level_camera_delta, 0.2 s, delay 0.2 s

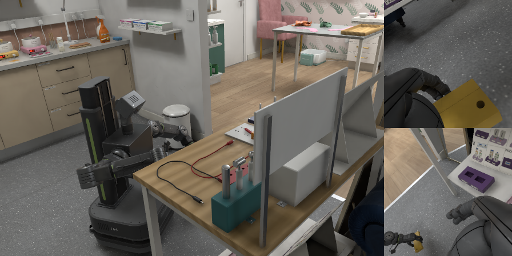R -118 825 1338, -13 49 86, 88 46 -13, 81, tips 13 -9 104, 20 87 105, 5 87 105, -8 34 55, -18 33 50. L -2 1398 1811, -23 97 -13, -46 1 89, 50, tips 13 -6 105, 20 -69 105, 5 -68 105, -8 -35 47, -18 -35 43. Base. Camera 1495, -3 43 90, 100 6 0

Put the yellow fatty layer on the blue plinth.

R500454500t500499501i500500500m500500500r500501500l500500500 L500453500500500500485t502461490i498520496m500521494r500500500l500500500 B500500500
